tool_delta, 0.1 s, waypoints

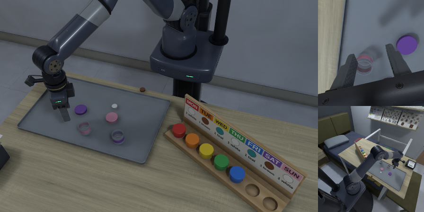R -330 781 694, 0 100 -1, -22 1 98, 50. Base. Camera 871, -1 74 68, 100 1 0

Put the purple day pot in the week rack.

R499500500500499500500 B500542500
